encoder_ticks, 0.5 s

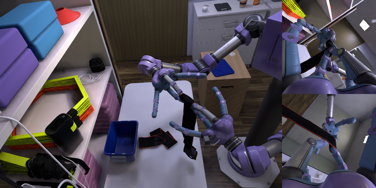R joints 50 16 72 141 -122 -1, 687 -135 529, 0 99 -13, 25 13 96, 14, tips 0 -17 179, 146 0 157, 0 16 179, -145 0 158. L joints 44 -6 74 124 -101 162, 688 -60 533, 0 -99 17, 24 16 96, 0, tips 0 10 182, 115 0 177, -1 -8 183, -116 0 177. Camera 1078 303 1140, -30 -66 -69, -83 54 -15
2622,2226,2870,3649,656,2038,14,0,-17,179,146,0,157,0,16,179,-145,0,158,2546,1979,2889,3457,900,3894,0,0,10,182,115,0,177,-1,-8,183,-116,0,177

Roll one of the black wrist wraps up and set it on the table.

2622,2226,2870,3648,656,2038,14,0,-18,179,146,0,157,0,17,179,-147,0,158,2546,1979,2889,3457,900,3894,0,0,-4,174,116,0,176,0,12,172,-116,0,177
